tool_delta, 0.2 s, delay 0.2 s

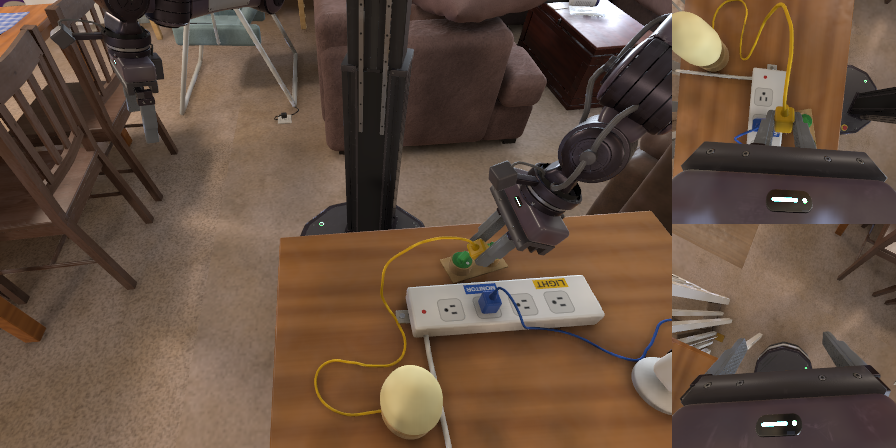R -375 396 595, -21 97 -14, -56 0 83, 110. L 200 481 343, -40 91 -1, -7 -2 100, 25. Base. Camera 1382, -4 77 64, 100 5 0

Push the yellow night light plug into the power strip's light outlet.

R500500500500500500500 L419461468501549502475 B500500500
